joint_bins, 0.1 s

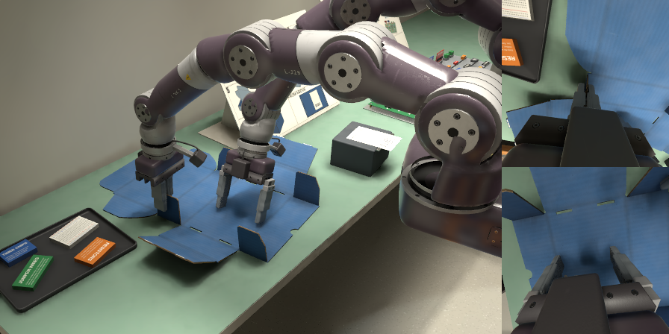R joints -25 56 37 57 42 28 -102, 476 78 19, 1 35 -94, 100 -2 0, 90. L joints -2 75 10 45 0 48 1, 609 173 45, 3 0 -100, -2 -100 0, 6. Torso joints 773. Base. Camera -30 865 701, 44 -73 -52, -85 -52 0

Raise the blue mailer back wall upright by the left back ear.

128 128 128 128 128 128 128 244 128 120 132 136 128 124 128 14 128 128 128 128
